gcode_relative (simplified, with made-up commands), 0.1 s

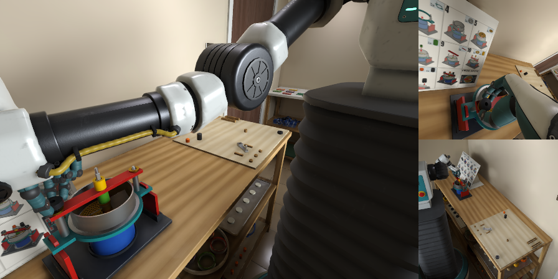R 564 -338 181, 0 0 -100, -42 -91 0, 23, tips 15 26 124, 24 64 126, 6 65 126, -10 43 56, -22 42 51. Base. Camera 535 42 425, -59 -69 -41, -76 65 2

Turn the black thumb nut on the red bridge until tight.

G91 G1 X0.0 Y0.0 Z0.5 A0.1 B-0.1 C1.1 S29.2
M100 (thumb) 0.7 -2.7 0.1
M100 (index) 0.1 2.5 0.3
M100 (middle) 0.0 2.5 0.6
